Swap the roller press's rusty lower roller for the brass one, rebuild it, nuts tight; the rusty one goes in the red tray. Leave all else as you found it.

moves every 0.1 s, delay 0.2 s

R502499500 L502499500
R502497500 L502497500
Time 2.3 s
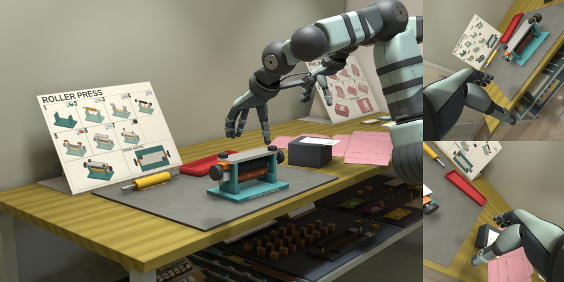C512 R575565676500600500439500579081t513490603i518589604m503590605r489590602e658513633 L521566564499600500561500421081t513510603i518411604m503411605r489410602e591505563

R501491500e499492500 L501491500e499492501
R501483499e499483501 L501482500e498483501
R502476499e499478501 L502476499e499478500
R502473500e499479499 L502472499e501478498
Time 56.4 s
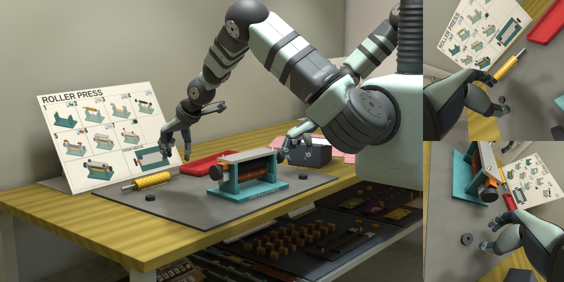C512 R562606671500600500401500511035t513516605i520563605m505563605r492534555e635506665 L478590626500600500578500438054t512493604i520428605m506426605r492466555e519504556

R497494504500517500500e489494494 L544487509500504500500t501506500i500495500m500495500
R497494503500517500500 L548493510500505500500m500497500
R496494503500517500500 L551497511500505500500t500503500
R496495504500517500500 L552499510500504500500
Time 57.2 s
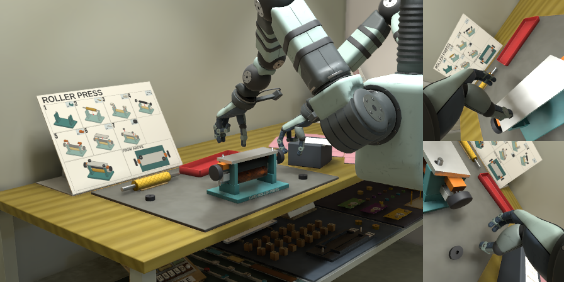C512 R558602675500600500418500558035t513516605i520563605m505563605r492534555e625500658 L516584635499600499570500428068t512501604i520421605m506420605r492466555e534494560

R498497501500507500500 L511506501
hold
R500499499500501500500
hold
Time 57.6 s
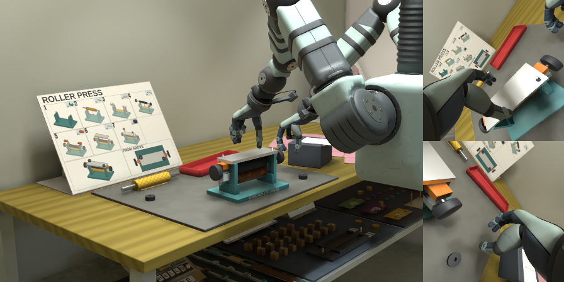C512 R557601676499600500428500569035t513516605i520563605m505563605r492534555e620498655 L524586637500600500568500427068t512501604i520421605m506420605r492466555e539494563

hold
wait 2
L499500499
hold
hold
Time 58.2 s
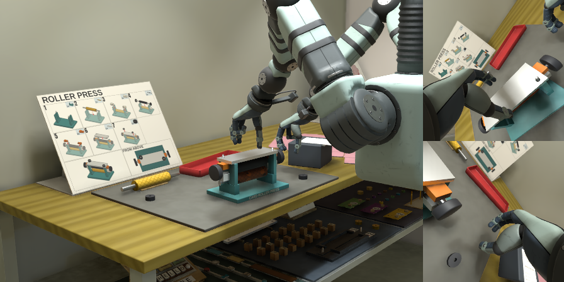C512 R557601676499600500428500569035t513516605i520563605m505563605r492534555e620498654 L524586637500600500568500427068t512501604i520421605m506420605r492466555e539494563

L500499498
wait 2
L501503498500501500500
L502507498
L502511498500502500500
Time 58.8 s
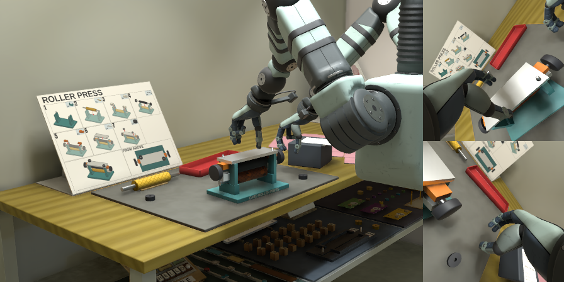C512 R557601676499600500428500569035t513516605i520563605m505563605r492534555e620498654 L523586637500600500568500427068t512501604i520421605m506420605r492466555e538494563

L502514497
L501514497500501500500
L500510498t500499500i500501500m500502500
L500505499t500495500i500505500m500505500
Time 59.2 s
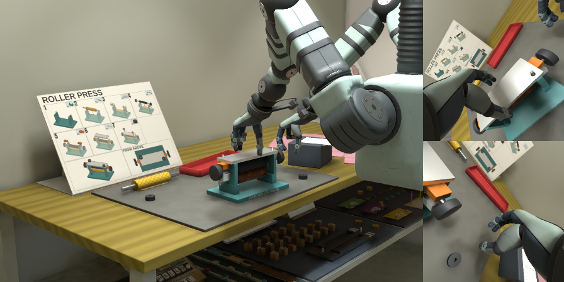C512 R557601676499600500428500569035t513516605i520563605m505563605r492534555e620498654 L524591636500600500566500425068t512501604i520421605m506420605r492466555e537496565

Lt500492500i500508500m500508500
Lt500490500i500510500m500505500
Lt500495500i500505500m500505500
Lt500501500i499498500m500505500
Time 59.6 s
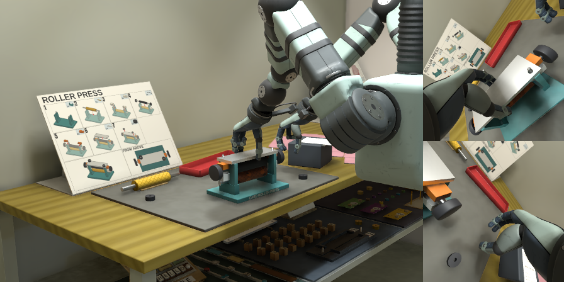C512 R557601676499600500428500569035t513516605i520563605m505563605r492534555e620498654 L524593636500600500566500425056t513495605i520427605m506426605r492466555e537497566

Lt500498500i499501500m500501500
L501499498t500489500i499506500m499504500r500500499
Lt501481498i499510499m499508499r500500497
Lt501479497i499511499m500510498
Li499512499m500511498
Lt501480497r500500498
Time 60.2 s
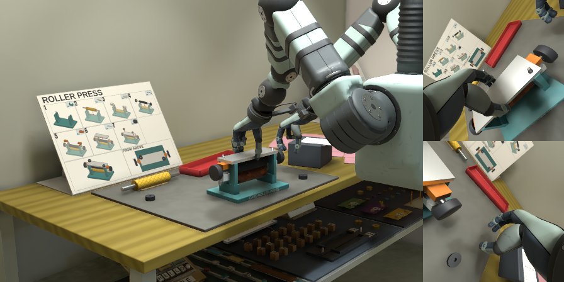C512 R557601676499600500428500569035t513516605i520563605m505563605r492534555e620498654 L524593636500600500566500425052t513492605i520428605m505428605r492466554e537497566

Lr500500498
Lr500500498
L500495499
L500489499r500500498
L501484499
L500481498
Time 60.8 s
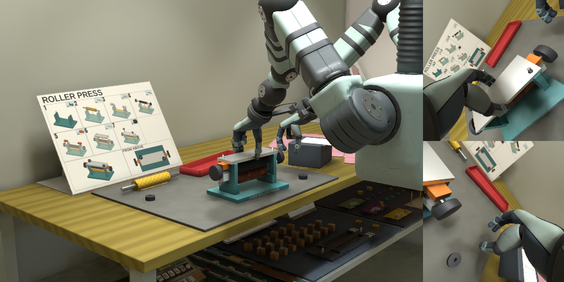C512 R557601676499600500428500569035t513516605i520563605m505563605r492534555e620498654 L524593636500600500566500425051t513491605i519428605m505428605r492466550e537497566

L498476498r500499498
L495474499
L483482498500499501500
L469493497499498501500
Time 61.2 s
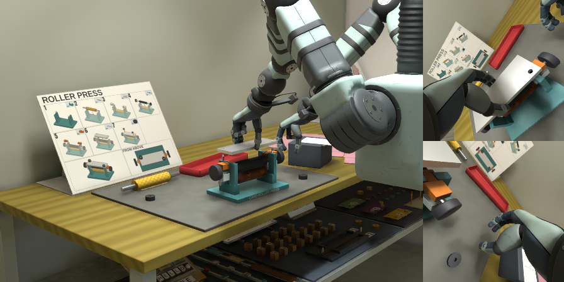C512 R557601676499600500428500569035t513516605i520563605m505563605r492534555e620498654 L524585636500600500566500425051t512491605i519428605m505428605r492466548e538493562

L458502496499498501500i500512499r499499499
L452504495499498501500
L450506495499498501500
L450508495499497502500
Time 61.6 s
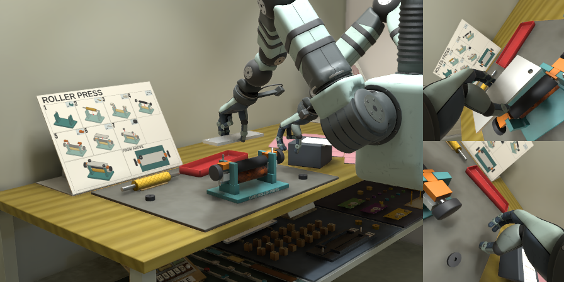C512 R557601676499600500428500569035t513516605i520563605m505563605r492534555e620498654 L512581635499600499568500426051t513492605i520428605m505428605r492465547e534494559

L454515495499497502500
L457523495499497502500
L462531496499498502500
L465535496499497502500
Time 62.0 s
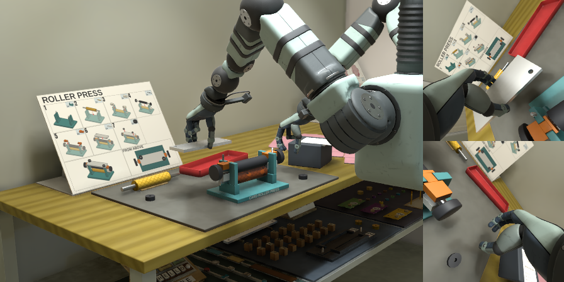C512 R557601676499600500428500569035t513516605i520563605m505563605r492534555e620498654 L490586633497600497571500429051t512492605i520428605m506428605r491464546e526500559

L469534497499497501500
L472532497499498501500
L479525497
L486519497500499501500
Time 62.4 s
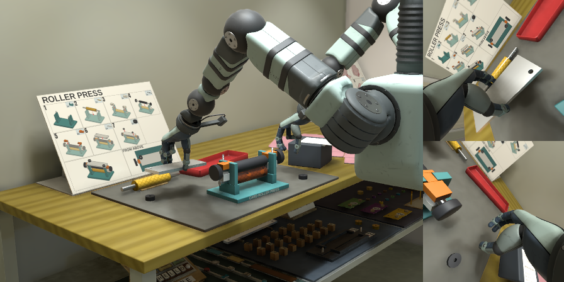C512 R557601676500600500428500569035t513516605i520563605m505563605r492534555e620498654 L474601632496600494573499432051t512492605i520428605m506428605r491464546e518512564

L492515498500499501500
L497515499
L499513499
L500511499
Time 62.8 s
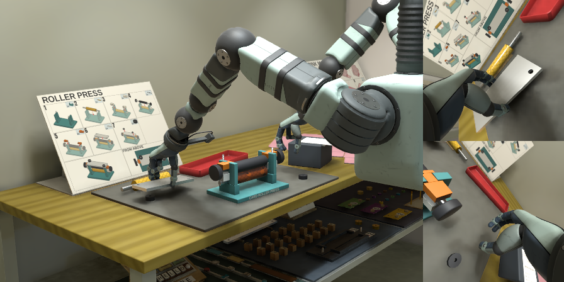C512 R557601676500600500428500569035t513516605i520563605m505563605r492534555e620498654 L467611632495600494574500433051t512492605i520428605m506428605r491464546e514520567

L500506499
hold
hold
L501500499t501488499i499506500m500506499
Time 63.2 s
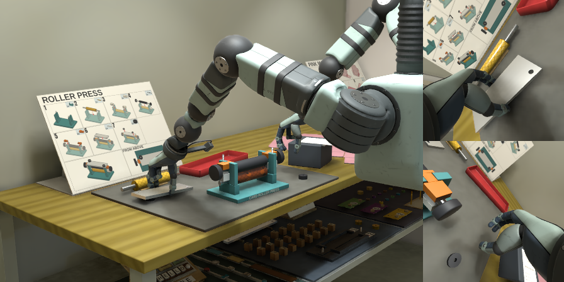C512 R557601676499600500428500569035t513516605i520563605m505563605r492534555e620498654 L466616632494600494574500433051t512492605i520429605m506429605r491464546e513523568

Lt500499500i500501500m500501500
Lt500501500i500499500m500499500
R501499499
Lt501500500i500499500m500499500
L501499499t500501500i500499500m500499500
L501494499t500504500i500495500m500495500
L501488499t500508500i500493500m500492500r500501504
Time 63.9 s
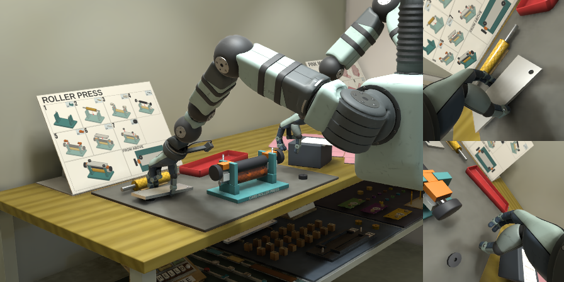C512 R557601676500600500428500569035t513516605i520563605m505563605r492534555e620498654 L466616632494600494574500433055t512494604i520427605m506427605r491464546e513523568

L500482499t500506500m500494500
L500480499i500498500m500498500r501501504e501493495
R500498498 L501480499r501501505e501493496
R499497497 L502482499t500498500i500502500m500502500r500501505e503492497
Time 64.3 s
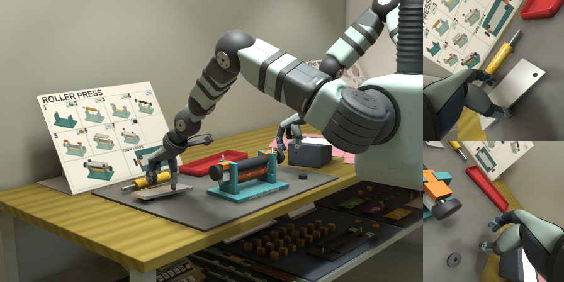C512 R557601676499600500428500569035t513516605i520563605m505563605r492534555e620498654 L466610632494600494574500433068t512501605i520420605m506420605r491465550e514521567

R498494495 L505478499t500497500e505488496
R498491493 L509475497t501491501i499505501m499504500r499500500
R496487491 L511477496501501500500t500498500i500503500r500500501
R495484490m500501500 L512482495501502499500t500499500i500501500m500501500
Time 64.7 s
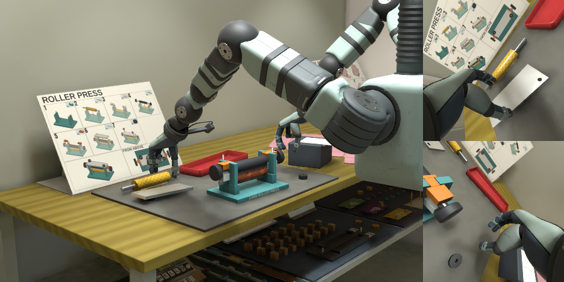C512 R556599675499600500428500569035t513516605i520563605m505563605r492534555e620497653 L467602631494600494574500433065t512499605i520422605m506421605r491466555e515516565

R493482488 L512485495t500493500i500504500m500504500r501500500
R491480486500501500500 L512486496501501499500t500499500i500502500m500503500r501500500
R490481483 L513487496501502499500t500497500i500504500m500505500
R490484481 L513486495t500498500i500504500m500505500
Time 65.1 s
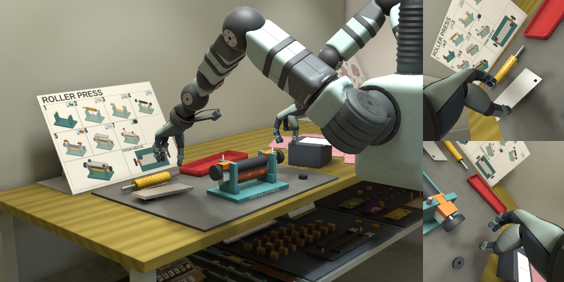C512 R553592670499600500428500569035t513516605i520563605m505563605r492534555e620493649 L472594630495600495573500432055t513493605i520426606m505425605r492466555e518509561

R488487479 L514486495501501499500i500504500m500505500
R487491479 L517486495501501499500t500497500i500504500m500505500r499500500
R487495479500501500500 L522487494501502499500i500505500m500505500
R488498480 L527488492501503499500t500497500i500505500m500504500
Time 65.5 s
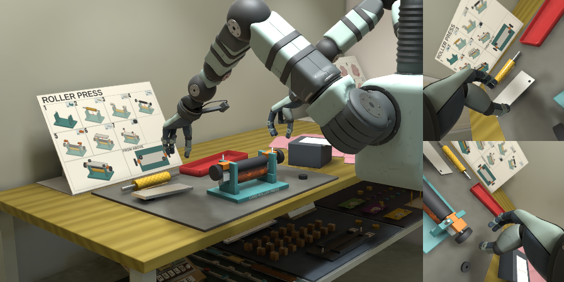C512 R548586662499600500428500570035t513516605i520563605m505564605r492534555e618489641 L478589628496600496572500430048t513491605i520431606m505431605r492466555e520504557

R489500482 L538490488501503498500t500497500m500503500
R491502485 L546494486502503498500t500496500
R495505490 L545498487502503498500t500498500i500502500m500501500
R498507494 L538501490t500492499i500505499m500504499r500500499
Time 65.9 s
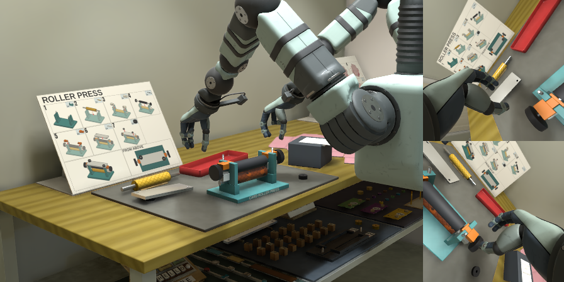C512 R542585654499600500429500571035t513516605i520563605m505564605r492534555e612489635 L492584624498600498569500427040t513488605i520436606m505436605r491466555e524497551

R499507498 L524506494500501499500t500499500i500501500m500501500r501500500
R500505500 L511510497i500499500m500499500
R500502500 L505508498t500502500r500500501
L502503499
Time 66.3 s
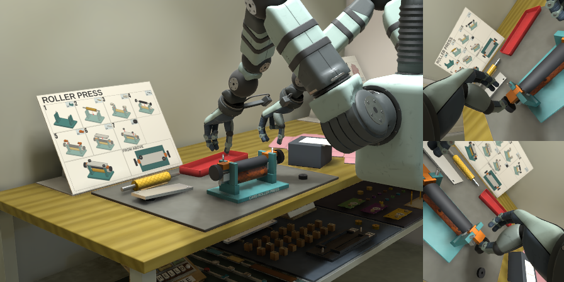C512 R541588652499600500429500570035t513516605i520563605m505564605r492534555e609490634 L505586621500600500567500426033t513484605i520438605m505438605r492466555e528493548

Li500499500
hold
hold
hold
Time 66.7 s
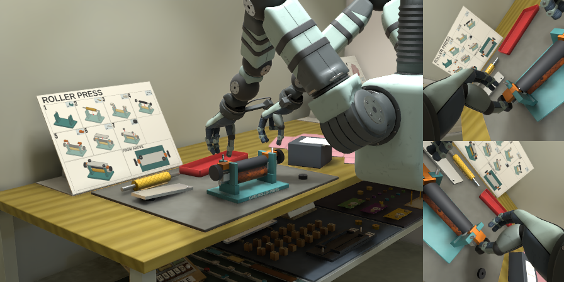C512 R541588652499600500429500570035t513516605i520563605m505564605r492534555e608490634 L506587620500600500567500425036t513485605i520437605m505436605r492466556e528493549

hold
hold
hold
R502500500 L502499500
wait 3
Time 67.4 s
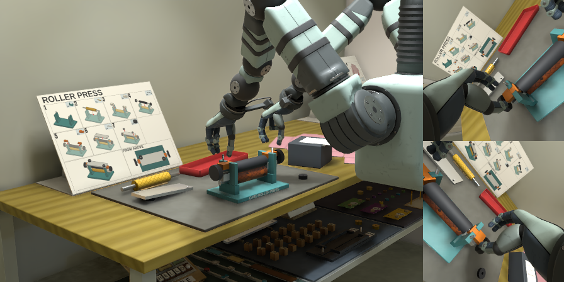C512 R541588652499600500429500570035t513516605i520563605m505564605r492534555e608490634 L506587621500600500567500425036t513485605i520436605m505436605r491466556e528493549

R501503499500502500500 L501504499500501500500
R501508500500503500500 L502509500
R501513500501503500500 L502514500
R501516501501503500500 L502516500e491510508
R502515500500502500500 L502515499500501500500
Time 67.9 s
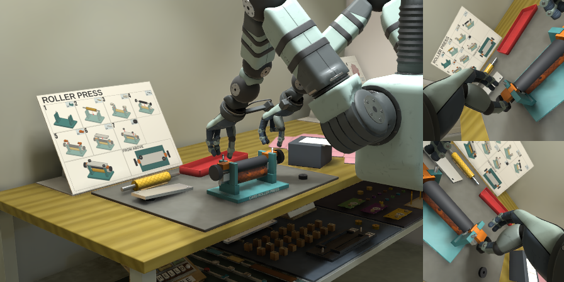C512 R541590652499600499431500572035t513516605i520563605m505564605r492534555e607491634 L506589621500600500566499425036t513485605i520436605m505436605r491466556e528494550

R501509499t500503500i500499500m500498500 L501510499t500498500i500502500m500501500
R501504499t500506500i500495500m500495500 Lt500494500i500505500m500505500
R501501499t500509500i500492500m500492500 L501501500t500491500i500508500m500508500
Rt500505500i500490500m500490500 Lt500490500i500508500m500510500
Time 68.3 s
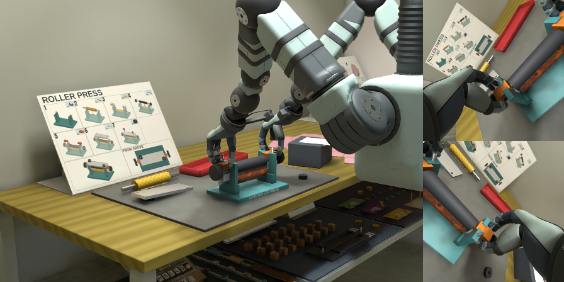C512 R541596653500600500433500574034t513516605i520563605m505563605r492534555e602493634 L506596621500600500565499424035t513485605i520437605m505437605r491466556e525497552

Rt500505500i500495500m500495500 Lt500496500m500505500
R501499500t500503499i499499500m500500499 Lt500500499i500501500m500500499
Rt500510497i499497499m500498498r500500499 L502499499t500493498i500503499m500502499r500500499
Rt501515495i499494498m500495497r500500497 Lt501487496i499506498m500505498r500500497
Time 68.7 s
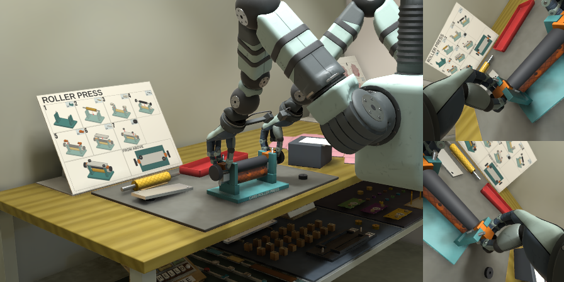C512 R541597653499600500433500574021t513522605i521556606m505555606r492534555e602494634 L506596621500600500565500424021t513478605i520444606m505444606r491466556e524498553

Rt501516495i499493497m500493497 Lt501484496i499508498m500507498
Ri499491497m500492497 Lt501486496
Rm500492498r500500498 Lt501488497r500500498
Ri499492498r500500498 Lt501491497i500506498m500505498r500500498
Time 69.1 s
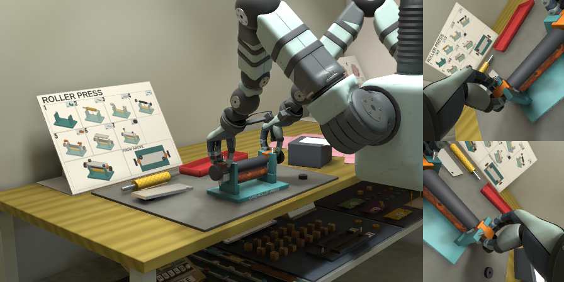C512 R541597653499600500433500574019t513524604i520556605m505556605r492534553e602494634 L507596621500600500565500424020t513476604i520444605m505444605r492466553e525498553

R501495499r500500498 L501495500r500500498
R501489499 L501489500r500500498
R502480499r500500498 L502480499r500500498
R503474500 L501473499
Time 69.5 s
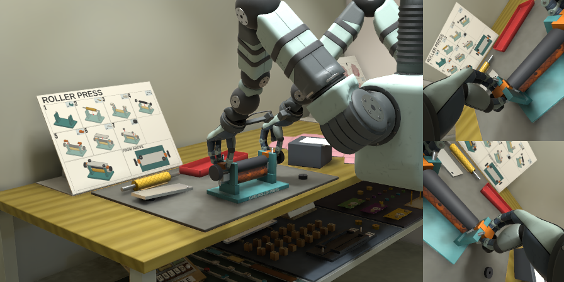C512 R541596653500600500433500574019t513524604i520556605m505556605r492534551e602493634 L506595621500600499565499424020t513477604i520444605m506444605r492466551e525497552

R504472503 L498472496r500499498
R507476509r500501498 L494476491500499500500
R514487520500499500500e522498515 L485488481500498500500
R521499530500498500500e523503525 L478500471500498500500
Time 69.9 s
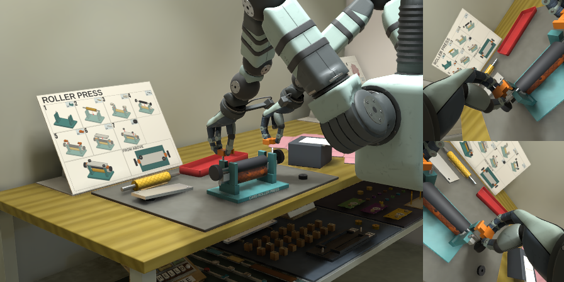C512 R542586653499600500433500574019t513524604i520556605m505556605r492534549e609489632 L506585620500600500565500424020t513477604i520444605m506444605r492466549e528493547

R524510535500498500500e521508530 L474510467500497500500i499505499r500499499
R524518535500498500500t502515496r500501500e517512531 L474519467500497500500
R521530529500498500500 L480531472500497500500
R516540522500498500500 L485540478500497500500
